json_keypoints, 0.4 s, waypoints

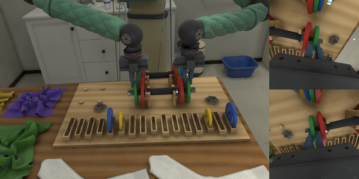R 711 170 119, 0 0 -100, -27 96 0, 11. L 652 374 120, 0 0 -100, -28 96 0, 11. Camera 1484 443 613, -79 -29 -54, -30 95 -7
{"right": {"points": [711.3, 169.7, 239.5, 715.6, 154.7, 119.5, 707.1, 184.7, 119.5]}, "left": {"points": [652.6, 373.9, 239.5, 648.1, 389.1, 119.6, 656.8, 359.2, 119.5]}}

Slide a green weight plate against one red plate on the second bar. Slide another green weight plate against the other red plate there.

{"right": {"points": [709.7, 174.2, 240.4, 716.0, 151.9, 120.4, 703.3, 196.2, 120.4]}, "left": {"points": [653.4, 369.2, 240.1, 646.8, 391.4, 120.1, 659.6, 347.0, 120.1]}}
